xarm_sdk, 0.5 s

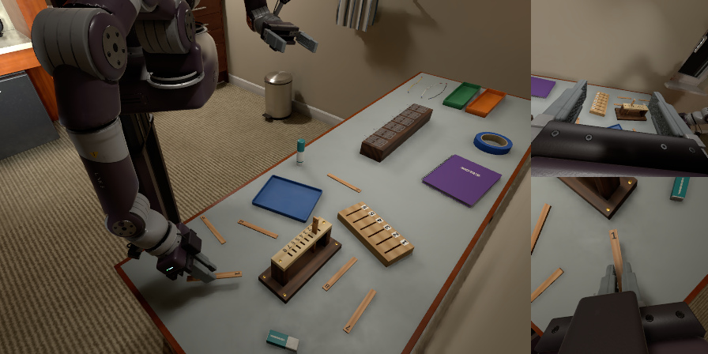R 97 -507 57, 51 -2 -86, -4 -100 0, 12. L 371 -61 381, 37 -92 -12, -91 -38 18, 94. Base. Camera 184 -911 643, 8 77 -64, 99 -12 -2
right.set_servo_cartesian([97.0, -507.5, 57.4, 179.9, -30.4, -2.4])
right.set_gripper_position(106)
left.set_servo_cartesian([370.6, -60.7, 381.4, 122.9, -77.7, -10.5])
left.set_gripper_position(850)
base.move(0.0, 0.0, 0.0)

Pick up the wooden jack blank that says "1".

right.set_servo_cartesian([92.4, -477.9, 53.7, 180.2, -30.6, 36.0])
right.set_gripper_position(1)
left.set_servo_cartesian([370.7, -60.9, 381.4, 122.7, -77.7, -10.3])
base.move(0.0, 0.1, 0.0)
